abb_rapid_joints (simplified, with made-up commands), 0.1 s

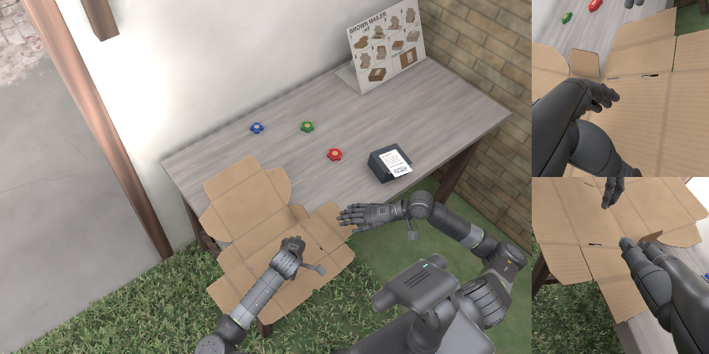R joints 24 55 -15 118 78 -64 -20, 443 -228 835, 12 15 -98, 60 78 19, 29, tips 56 104 74, 27 143 96, 5 153 102, -17 144 98, -40 123 85. L joints 67 36 -65 116 54 -72 27, 461 42 842, 0 0 -100, -71 70 0, 96, tips 15 13 123, 21 -106 124, 4 -106 126, -13 -107 122, -28 -104 102. Torso joints 217. Base. Camera -31 385 2153, 52 -26 -81, -48 -87 -3
T_ROB_R: MoveAbsJ [23.9,55.5,-14.7,118.4,78.0,-64.0,-20.0], v10, fine, tool0;
T_ROB_R: g_MoveTo 29.5;
T_ROB_R: Set_thumb [55.9,103.7,74.2];
T_ROB_R: Set_index [26.9,143.5,96.3];
T_ROB_R: Set_middle [4.5,153.0,101.7];
T_ROB_R: Set_ring [-17.4,144.3,97.9];
T_ROB_R: Set_little [-39.8,122.9,84.9];
T_ROB_L: MoveAbsJ [66.8,35.7,-64.6,115.6,54.0,-72.5,27.3], v10, fine, tool0;
T_ROB_L: g_MoveTo 96.0;
T_ROB_L: Set_thumb [14.9,12.6,122.8];
T_ROB_L: Set_index [20.8,-106.2,123.8];
T_ROB_L: Set_middle [4.1,-106.1,125.6];
T_ROB_L: Set_ring [-12.6,-106.5,121.8];
T_ROB_L: Set_little [-27.9,-104.2,101.9];
Set_torso [216.5];
Set_base [0.0,0.0,0.0];

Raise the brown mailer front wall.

T_ROB_R: MoveAbsJ [21.7,55.6,-14.1,119.7,78.1,-62.5,-20.6], v100, fine, tool0;
T_ROB_R: Set_thumb [56.4,103.3,74.7];
T_ROB_R: Set_index [27.1,143.3,96.2];
T_ROB_R: Set_middle [4.9,153.1,101.5];
T_ROB_R: Set_ring [-17.4,145.1,97.0];
T_ROB_R: Set_little [-39.7,122.2,85.5];
T_ROB_L: MoveAbsJ [66.8,36.0,-64.6,114.2,55.8,-71.0,23.9], v60, fine, tool0;
T_ROB_L: g_MoveTo 95.7;
T_ROB_L: Set_thumb [14.7,12.7,123.2];
T_ROB_L: Set_index [20.8,-106.0,123.9];
T_ROB_L: Set_middle [4.1,-106.3,125.5];
T_ROB_L: Set_ring [-12.4,-107.1,122.0];
